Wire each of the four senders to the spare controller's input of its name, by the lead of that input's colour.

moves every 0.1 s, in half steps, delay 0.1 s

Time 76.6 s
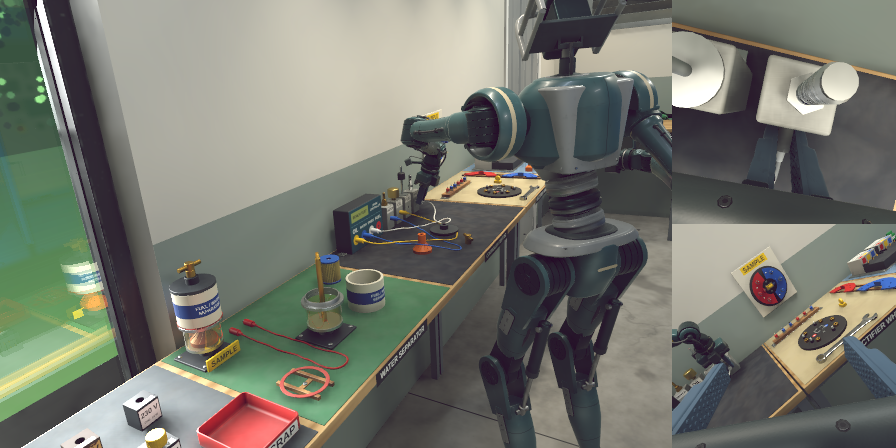C519 R697605659442507581578534553110e716607542 L563642699472594518555500584013e553565624

L499502498503500503500
L501502496
L503500495
hold
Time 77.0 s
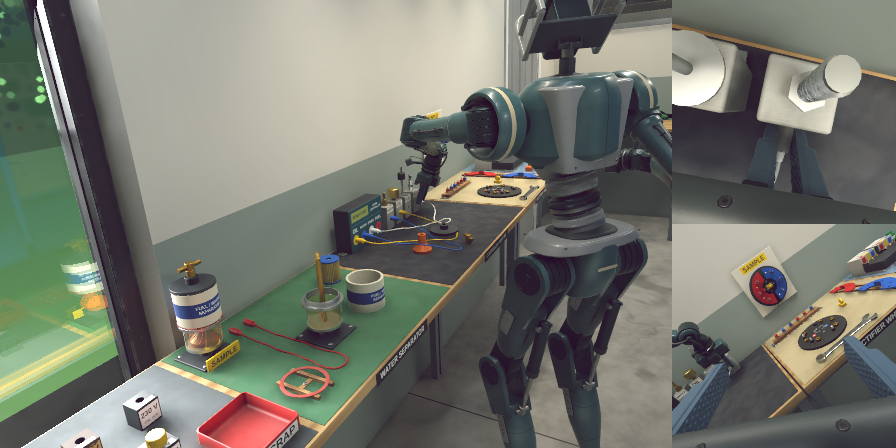C519 R697605660442507581578534553110e716607542 L563642699471594520555500583013e553564623

hold
L500500500500500500500
hold
hold
hold
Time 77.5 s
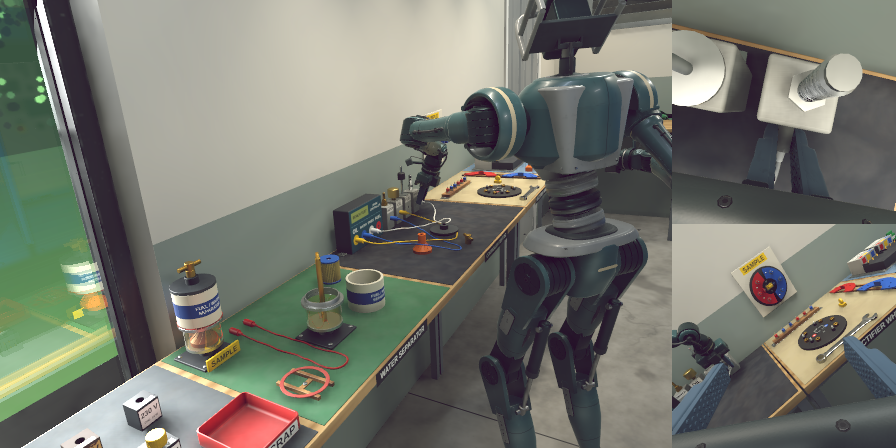C519 R697605659442507581578534553110e716607541 L563642699471594520555499583013e553564623

L499500498500500500518
hold
hold
hold
L504494499
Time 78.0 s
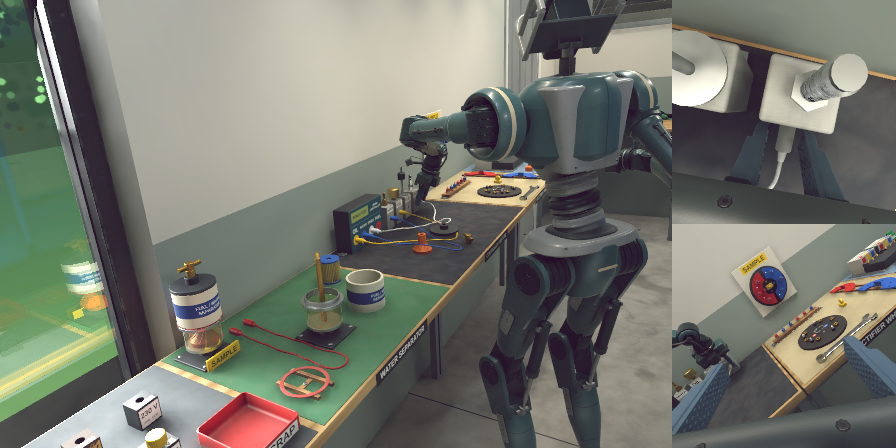C519 R697605659442507581578534553110e716607541 L563642699471594520555499583031e552564623

L510480493498500499500
L518460489
L522442483
L526436480
